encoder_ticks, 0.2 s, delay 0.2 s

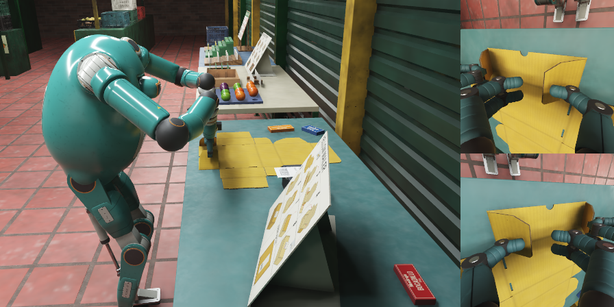R joints 58 52 -54 121 73 -72 -17, 371 -59 840, 0 42 -91, -1 91 42, 37, tips 0 -27 130, 12 28 131, -12 28 131. L joints 56 51 -51 121 72 -75 -18, 371 62 840, 0 -42 -91, 1 91 -42, 37, tips 0 27 130, 12 -28 130, -12 -28 130. Torso joints 463. Base. Camera 348 -1523 1410, 6 92 -37, 100 -7 -1
2712,2643,1429,3426,2882,1233,1855,37,0,-27,130,12,28,131,-12,28,131,2681,2627,1470,3426,2871,1197,1840,37,0,27,130,12,-28,130,-12,-28,130,463,0,0,2048

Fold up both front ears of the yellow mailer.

2629,2632,1436,3385,2870,1356,1766,41,0,-31,131,12,28,130,-12,28,130,2600,2614,1477,3383,2866,1316,1748,41,0,30,131,12,-28,131,-12,-28,131,463,0,0,2048
